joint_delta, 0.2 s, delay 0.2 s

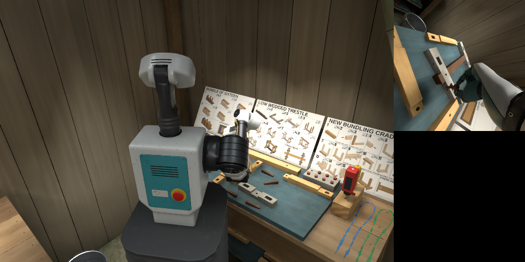R joints 41 0 78 41 -91 -85, 619 -109 149, 41 7 -91, 1 100 9, 0, tips 15 38 124, 17 62 125, 7 45 63, -10 43 56, -22 42 51. Torso joints 422. Base. Camera -740 -264 960, 86 21 -47, 20 -98 -7

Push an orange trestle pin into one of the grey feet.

R556440351496532389499t502516494i502485495m500500500r500500500l500500500 B500500500
